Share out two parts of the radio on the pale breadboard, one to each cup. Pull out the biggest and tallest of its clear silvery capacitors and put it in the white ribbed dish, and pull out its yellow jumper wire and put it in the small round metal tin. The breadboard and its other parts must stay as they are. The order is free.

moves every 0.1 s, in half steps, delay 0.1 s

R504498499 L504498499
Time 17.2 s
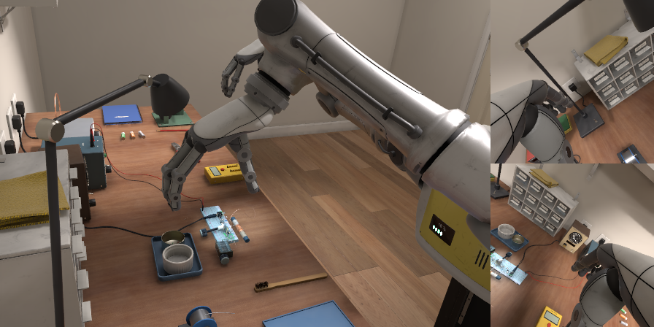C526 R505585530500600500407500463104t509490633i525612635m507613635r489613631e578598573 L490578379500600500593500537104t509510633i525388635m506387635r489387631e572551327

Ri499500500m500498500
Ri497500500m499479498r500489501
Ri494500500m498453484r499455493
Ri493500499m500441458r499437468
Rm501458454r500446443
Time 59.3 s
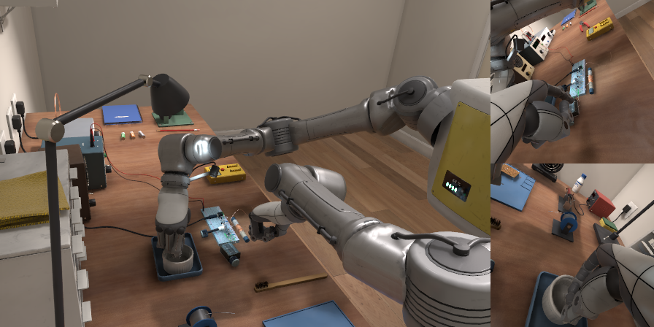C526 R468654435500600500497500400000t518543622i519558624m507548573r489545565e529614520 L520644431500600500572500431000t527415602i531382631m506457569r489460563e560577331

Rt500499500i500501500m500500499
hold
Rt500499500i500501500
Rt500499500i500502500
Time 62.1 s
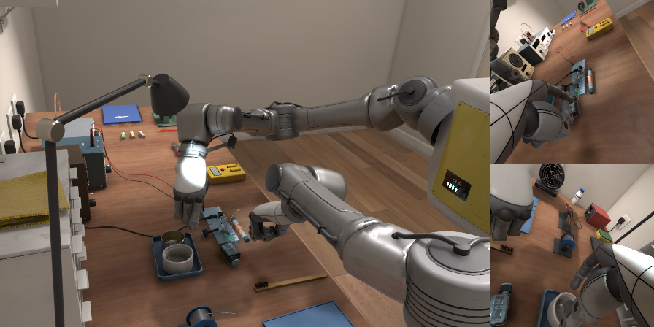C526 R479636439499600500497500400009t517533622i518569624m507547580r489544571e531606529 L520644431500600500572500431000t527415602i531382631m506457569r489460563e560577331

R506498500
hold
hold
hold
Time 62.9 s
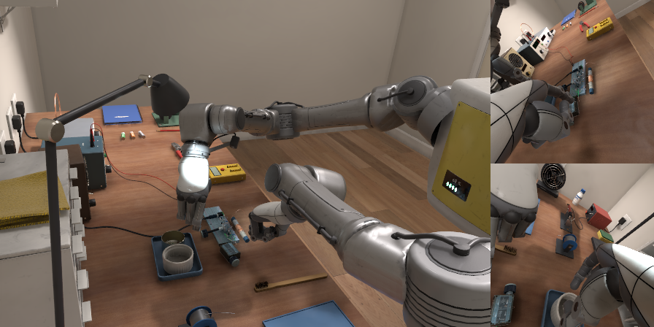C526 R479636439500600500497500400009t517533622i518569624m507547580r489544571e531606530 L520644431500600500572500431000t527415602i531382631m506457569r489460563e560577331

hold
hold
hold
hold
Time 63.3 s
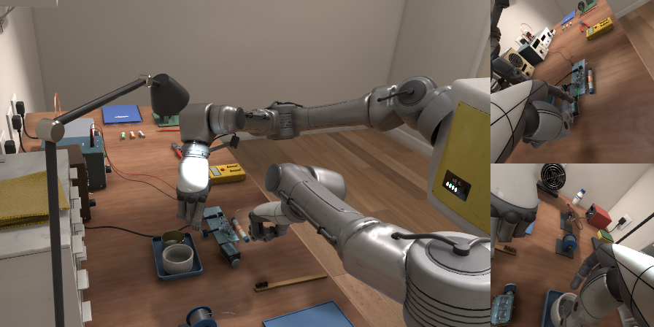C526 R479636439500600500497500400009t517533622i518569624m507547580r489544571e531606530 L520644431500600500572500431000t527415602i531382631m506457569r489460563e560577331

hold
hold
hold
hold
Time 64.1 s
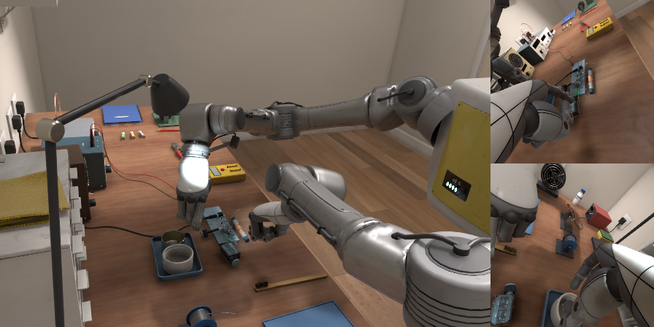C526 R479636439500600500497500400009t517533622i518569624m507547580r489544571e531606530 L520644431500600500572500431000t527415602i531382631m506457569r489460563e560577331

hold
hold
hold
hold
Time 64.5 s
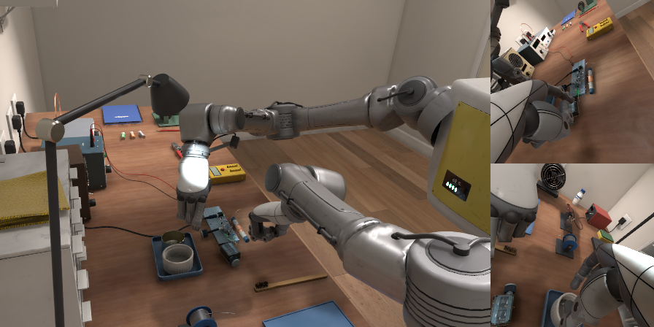C526 R479636439500600500497500400009t517533622i518569624m507547580r489544571e531606530 L520644431500600500572500431000t527415602i531382631m506457569r489460563e560577331

hold
hold
hold
hold
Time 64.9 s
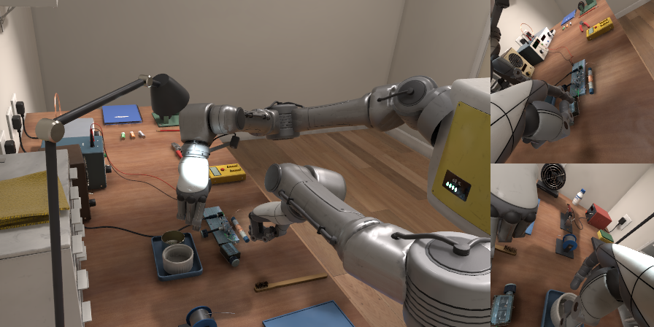C526 R479636439500600500497500400009t517533622i518569624m507547580r489544571e531606530 L520644431500600500572500431000t527415602i531382631m506457569r489460563e560577331

hold
hold
hold
hold
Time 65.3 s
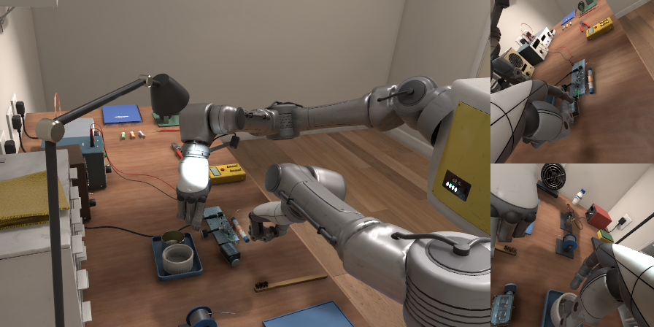C526 R479636439500600500497500400009t517533622i518569624m507547580r489544571e531606530 L520644431500600500572500431000t527415602i531382631m506457569r489460563e560577331

hold
hold
hold
hold
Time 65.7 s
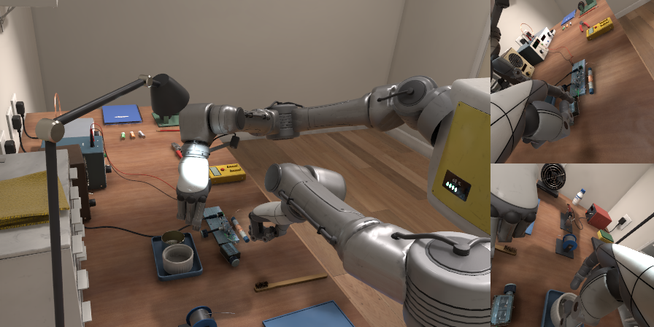C526 R479636439500600500497500400009t517533622i518569624m507547580r489544571e531606530 L520644431500600500572500431000t527415602i531382631m506457569r489460563e560577331

hold
hold
hold
hold
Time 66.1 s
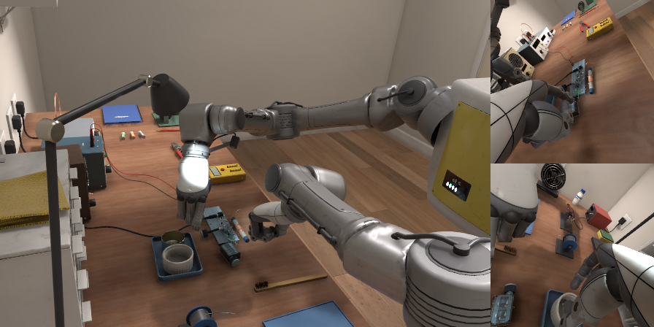C526 R479636439500600500497500400009t517533622i518569624m507547580r489544571e531606530 L520644431500600500572500431000t527415602i531382631m506457569r489460563e560577331

hold
hold
hold
hold
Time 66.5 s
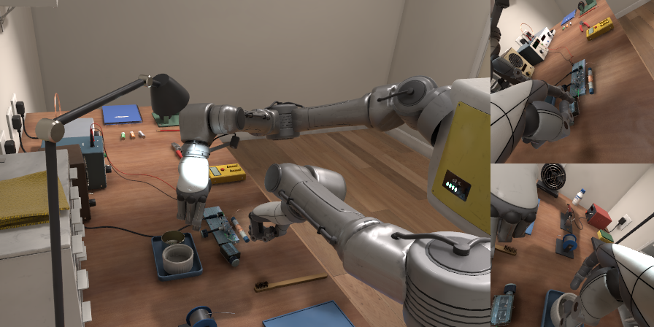C526 R479636439500600500497500400009t517533622i518569624m507547580r489544571e531606530 L520644431500600500572500431000t527415602i531382631m506457569r489460563e560577331

done
